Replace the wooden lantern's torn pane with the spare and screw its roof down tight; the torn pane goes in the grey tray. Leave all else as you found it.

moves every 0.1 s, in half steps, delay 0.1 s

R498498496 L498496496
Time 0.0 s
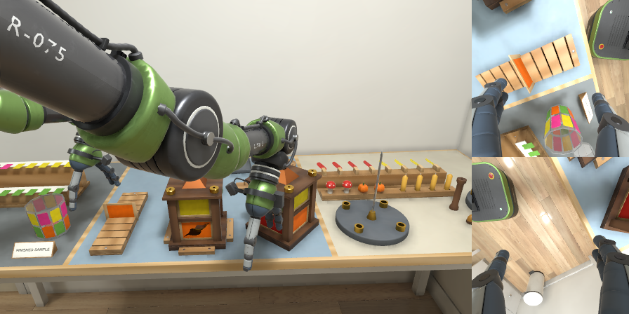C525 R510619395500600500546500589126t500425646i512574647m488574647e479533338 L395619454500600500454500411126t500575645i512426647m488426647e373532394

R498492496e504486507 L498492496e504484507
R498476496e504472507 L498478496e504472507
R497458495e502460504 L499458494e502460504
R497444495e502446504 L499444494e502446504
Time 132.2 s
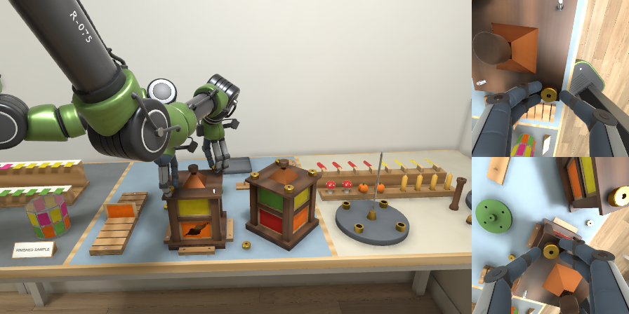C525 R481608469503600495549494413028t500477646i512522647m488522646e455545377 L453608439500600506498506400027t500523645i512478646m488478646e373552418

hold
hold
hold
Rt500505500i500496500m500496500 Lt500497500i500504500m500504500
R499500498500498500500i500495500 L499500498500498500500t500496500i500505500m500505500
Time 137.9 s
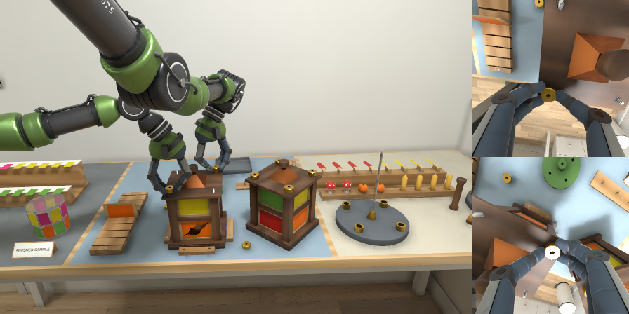C525 R481608468504600503584495555014t500485644i512516646m488516646e462530398 L453608440495600499600505503014t500515644i512484646m488485646e356554411

hold
hold
R500496497500502500500t500519491i500483493m500485494 L500496497500502500500t500482491i500516493m500514494
R500496497500512500500t500507497i500494498m500495498 L500498497500512500500t500494497i500506498m500505498
R497494497500552500500t500499500i500501500m500501500 L500498497500552500500t500501500i500499500m500499500
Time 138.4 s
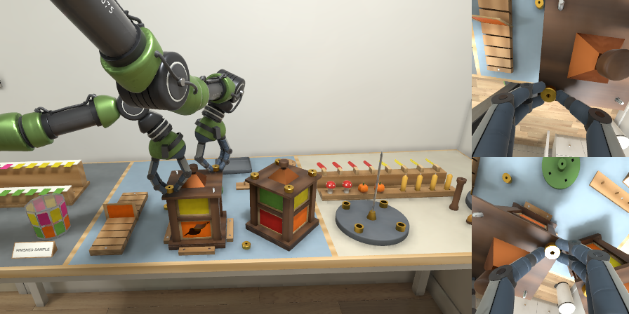C525 R481608468504600503584495554014t500484644i512516646m488516646e462530398 L453608440495600500600505503014t500516644i512484646m488485646e356554411

R496494498498596501500t500498500i500502500m500502500 L500496497500596497500t500502500i500498500m500498500
R494494500500628503500t500498500i500503500m500503500 L499494496500630497500t500502500i500497500m500497500
R494496500500644503500t500498500i500503500 L500496494497646497500t500502500i500497500m500497500
R496498501501652502500m500502500 L500496494497652497500
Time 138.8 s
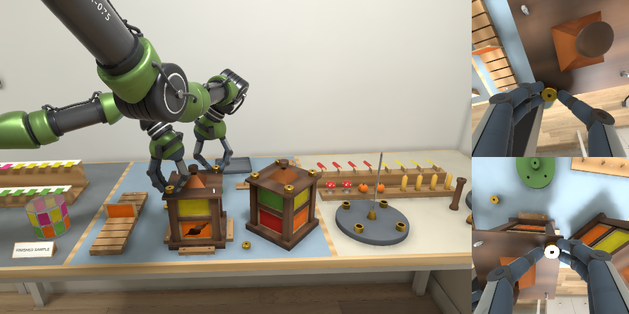C525 R481607469505600500600495508021t500481645i512519646m488519646e462534393 L453608439495600503589506456021t500519645i512481646m488482646e359554412

R497498500501654502500 L500498494497654497500
R498500501500656500500t500498500i500502500 L498500494499654498500t500501500i500498500
R500502500500648500500t500498500m500501500 L495500497500648500500t500502500m500499500
R498500501503608500500t500497500 L495500497500608500500t500502501m500498501
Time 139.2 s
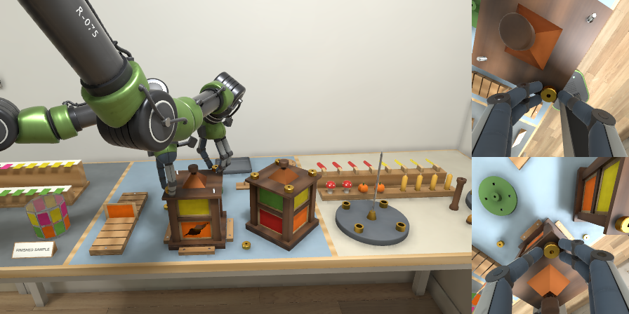C525 R481608469504600496573494432024t500479645i512521647m488521646e458542381 L453608439499600505527505404024t500521645i512479647m488480646e368553417

R498498501503562500500t500498501 L496498498498564501500t500502501
hold
Rm500501500 Lt500501500
hold
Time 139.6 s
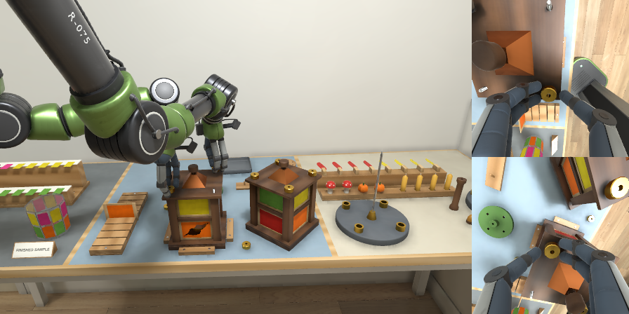C525 R481608469502600495543495410027t500477646i512522647m488521646e454545376 L453608439501600505490505401028t500523645i512478647m488478647e374552419

hold
Rt500505500i500496500m500497500 Lt500496500i500504500m500505500
R499500498500498500500i500495500m500496500 L497500497500498500500t500495500i500505500m500506500
R499500498500496500500t500505500i500495500 L497500497502496499500i500505500m500506500
R499500498500494500500t500504500i500495500m500496500 L497502497500494500500t500495500i500505500m500504500
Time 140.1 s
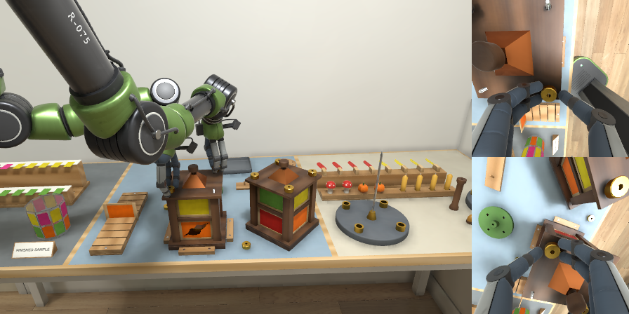C525 R481608469502600495543495410022t500480646i512519647m488520646e454545376 L453608439500600505490505401022t500520645i512481647m488481647e375552419

R499500498500486500500i500500499m500496501 L497502497500486500500t500494498i500505498m500506498
R499500498500456500500t500505498i500495498m500497499 L499500496500448500500t500485493i500512495m500514494
R497500500501422502500t500516493i500486495m500489496 L500500497499404498500t500477488i500519491m500521490
R496498498501396502500t500519491i500484494m500487494 L500498497499370498500i500519492m500520491
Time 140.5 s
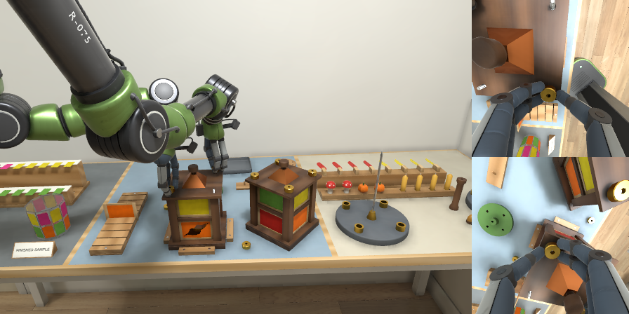C525 R481608469503600495551495414018t500483646i512518646m488517647e455545377 L453608439500600505499505400016t500516645i512483646m488483647e373552418

R496496498501384502500t500519491i500484494m500486494 L502496499499354498500t500476487i500522491m500522490
R497494497501378502500t500521490i500482493m500484494 L502496499499348498500t500475486i500523490m500523489
R497494497501376502500t500524487i500479491m500482492 L502494499499346498500t500474486m500524489
R499492496501374502500t500525487m500481492 L500494500500344497500
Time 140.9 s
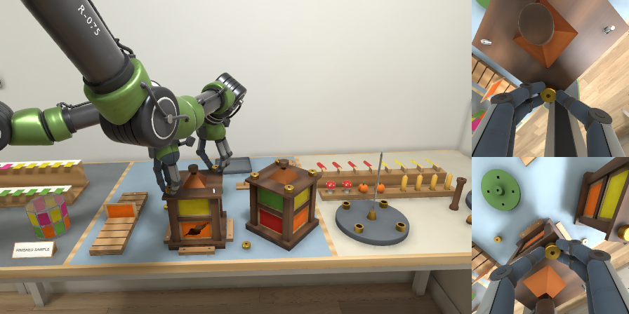C525 R481608469505600497590495456014t500485645i512517646m488516646e459540384 L453608439496600504565506425014t500515644i512484646m488485646e364554415

R499492496500380500500 L500494503500352497500
R499492496500412500500i500479491 L498494501500392497500
L500494500502436496500m500522490
hold
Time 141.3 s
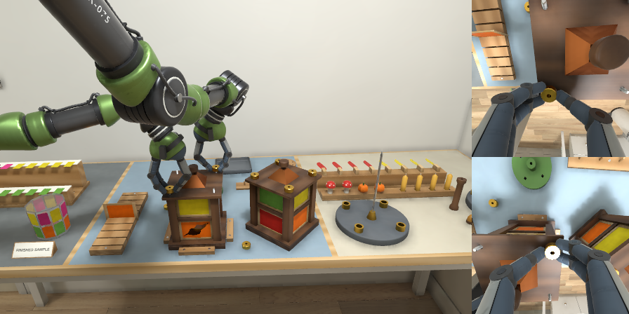C525 R481608468505600501598495517014t500485644i512517646m488516646e461534392 L453608439494600500600506492014t500516644i512485646m488485646e357554411

R499496498 L499496498502490499500
Rt500520491i500483493m500485494
Rt500517492i500485494m500487495
hold
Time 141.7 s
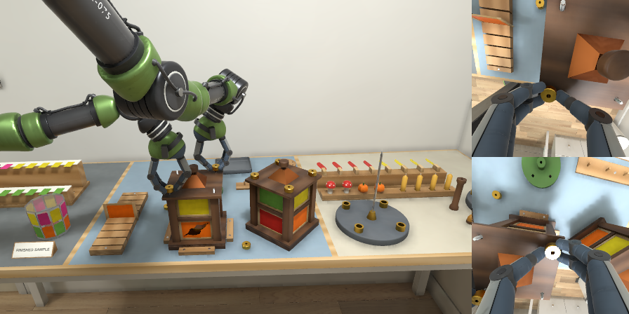C525 R481608468505600501596495526014t500485644i512517646m488516646e462533394 L453608439495600500600505504014t500515644i512484646m488485646e356554411

R499494498i500484494 L499494498
R499490498 L499492498
R499488498 L499488498
R499486498 L499486498
R499486498 L499486498
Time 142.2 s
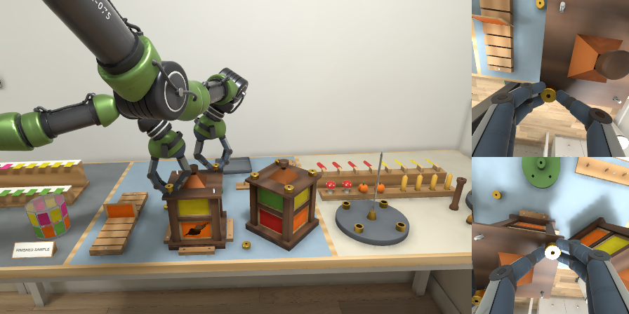C525 R481607468505600501596495526014t500485644i512517646m488516646e462533394 L453607439495600500600505504014t500515644i512484646m488485646e356554411

R499486498 L499488498
hold
hold
hold
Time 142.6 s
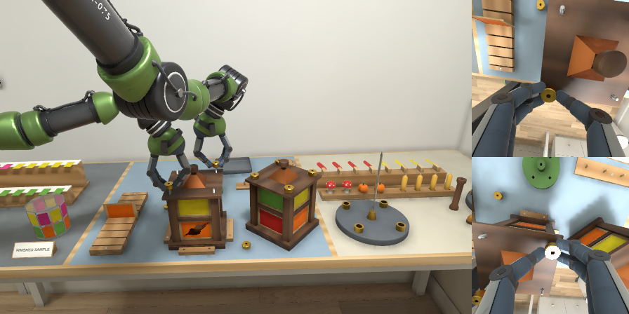C525 R481605469505600501596495526014t500485644i512517646m488516646e462533394 L453605439495600500600505504014t500515644i512484646m488485646e356554411

Lt500475487
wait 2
R497476497500504500500 L490482504500502500500
R493450495500512500500 L474470512500504500500
R478418493500530500500 L443466529500510500500
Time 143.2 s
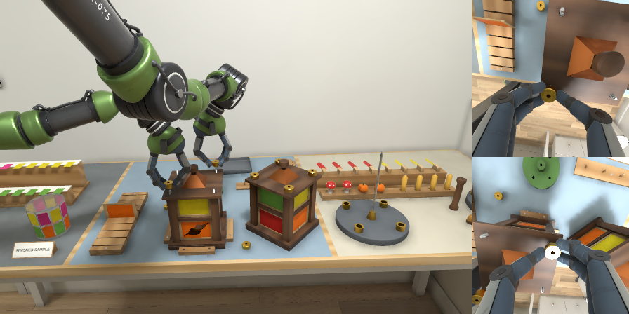C525 R481603469505600501597495525014t500485644i512517646m488516646e462534393 L453604440495600500600505504014t500515644i512485646m488485646e356554411

R458398489500548500500 L410474543500514500500
R432396482500566500500 L387486556500520500500
R408410474500580500500t500521490i500481493m500484493 L375498563500522500500
R389438469500590500500t500524488i500479491m500481492 L371508565500524500500
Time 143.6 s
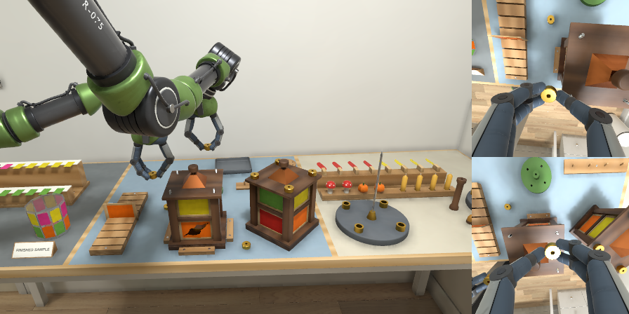C525 R474589467506600500600494499014t500485644i512517646m488516646e458538388 L439600447495600500600505496014t500515644i512485646m488485646e350554408

R378468466500594503500t500526486i500477490m500479491 L371516565500524500500
R372504465500592503500 L373524565501522502500
R374534464500586503500t500525487 L376530565501522502500
R382562467501578502500 L378536564500522503500
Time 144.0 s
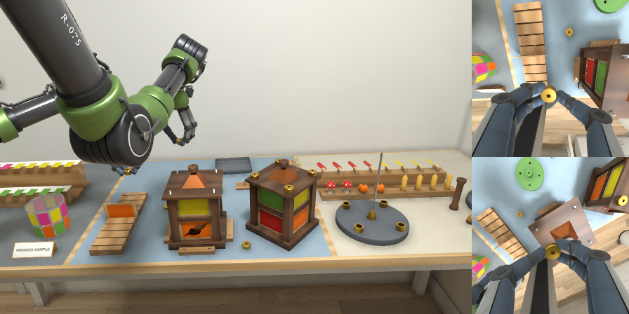C525 R455584462505600497587494452014t500486644i512517646m488516646e449546376 L419603458495600501599505483014t500515644i512485646m488485646e343553400

R392582470501568502500 L376542562500522503500
R405600473503556500500 L378550561501522502500
R418614476503546500500 L381556561501522502500
R432624480503534500500 L384564558501522502500
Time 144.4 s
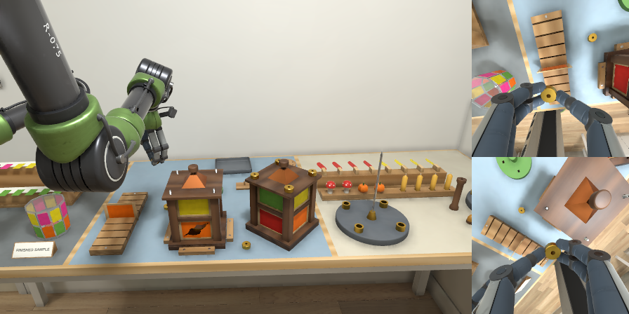C525 R438597458503600495564494424014t500485644i512517646m488516646e441551363 L400610468495600501596505472014t500515644i512485646m488485646e346553395

R443630483501526502500 L388572557500522503500
R456636486501518502500 L394584555500520503500
R464638489 L401594551500518503500
R472640490 L415608545501516502500
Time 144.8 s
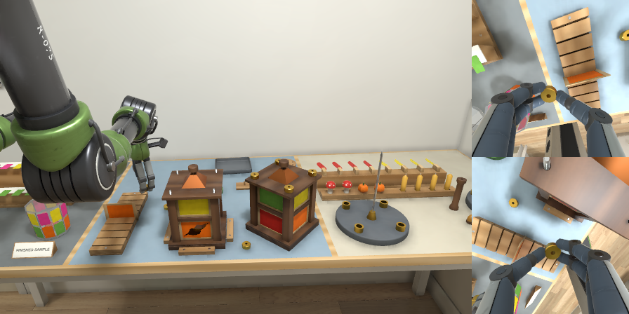C525 R430618456502600495553495415014t500485644i512517646m488516646e439552358 L382622478495600502592505461014t500515644i512485646m488485646e352553398

R479638491502500499500 L429616535501512502500
R488626492502496499500 L449614523501510502500
R493610492502494499500 L466604513
R498584494 L481582506
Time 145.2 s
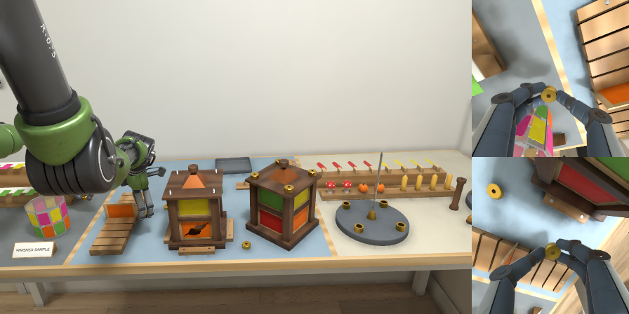C525 R426640455503600495553494415014t500485644i512517646m488516646e438552362 L371640484495600502589505455014t500515644i512485646m488485646e354554408

R499558496 L492558499
R499540496 L497542497
R499532496t500523489i500478490m500480491 L500530497
R500520497t500517493i500482493m500485494 L500520497
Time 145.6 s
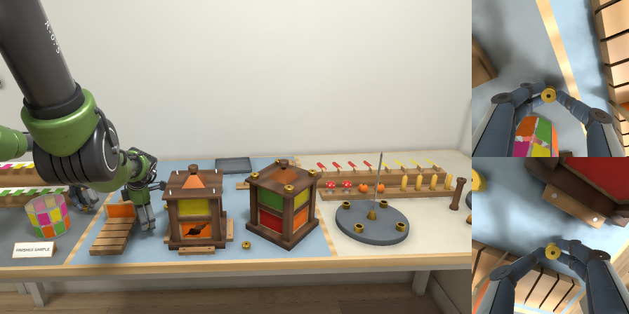C525 R426650455503600496554495416014t500485644i512517646m488516646e438550367 L370650484494600502589506454014t500515644i512485646m488485646e354554413

Ri500483493
hold
R500500497
hold
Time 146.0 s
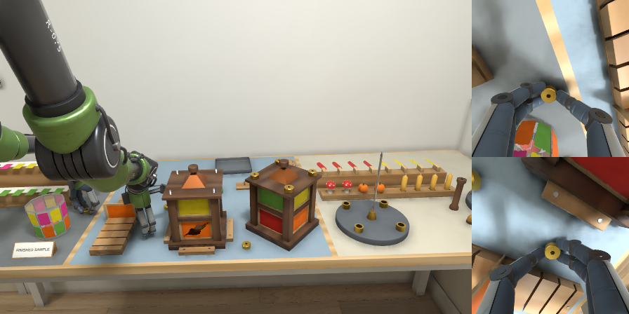C525 R426652455503600496554495416014t500485644i512517646m488516646e437549369 L370652484494600502589506454014t500515644i512485646m488485646e355554415

hold
hold
hold
L502498499
R500500497t500517493i500484494m500486494
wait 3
